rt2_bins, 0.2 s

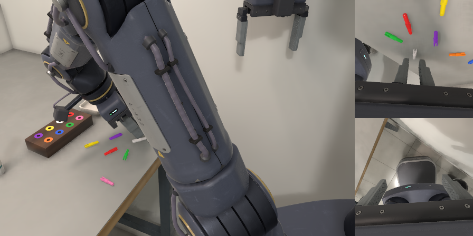R 377 5 199, 0 0 -100, 0 -100 0, 110. L 370 296 37, 8 -49 -87, 99 17 0, 20. Camera -231 340 474, 80 -18 -57, -22 -97 0

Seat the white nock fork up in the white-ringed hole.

0 128 128 128 128 128 128 0 128 127 120 128 128 128 210
